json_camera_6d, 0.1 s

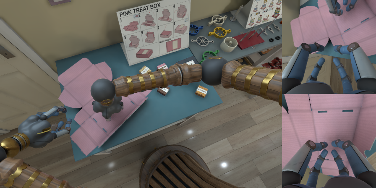R -163 77 743, -13 31 94, 1 95 -31, 26, tips 0 -20 180, 25 0 182, 0 26 182, -21 1 180. L -367 111 658, 22 -26 94, 90 43 -9, 50, tips 0 35 179, 35 0 179, 0 -35 178, -35 0 179. Base. Camera 763, 2 -38 -93
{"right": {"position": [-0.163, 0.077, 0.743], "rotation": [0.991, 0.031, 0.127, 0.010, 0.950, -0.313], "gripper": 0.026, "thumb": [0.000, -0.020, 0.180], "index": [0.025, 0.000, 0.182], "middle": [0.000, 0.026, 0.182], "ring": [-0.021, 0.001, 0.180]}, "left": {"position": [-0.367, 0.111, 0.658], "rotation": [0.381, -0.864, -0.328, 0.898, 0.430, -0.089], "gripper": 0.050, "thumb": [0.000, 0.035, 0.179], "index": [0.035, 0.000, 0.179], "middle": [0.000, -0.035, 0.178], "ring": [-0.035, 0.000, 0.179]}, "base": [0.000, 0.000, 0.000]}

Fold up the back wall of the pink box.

{"right": {"position": [-0.132, 0.085, 0.749], "rotation": [0.973, 0.052, 0.223, 0.007, 0.966, -0.258], "gripper": 0.018, "thumb": [0.000, -0.019, 0.179], "index": [0.019, 0.000, 0.179], "middle": [0.000, 0.019, 0.179], "ring": [-0.019, 0.000, 0.179]}, "left": {"position": [-0.398, 0.090, 0.684], "rotation": [0.206, -0.873, -0.443, 0.939, 0.304, -0.163], "gripper": 0.050, "thumb": [0.000, 0.034, 0.179], "index": [0.034, 0.000, 0.179], "middle": [0.000, -0.035, 0.179], "ring": [-0.035, 0.000, 0.179]}, "base": [0.000, 0.000, 0.000]}
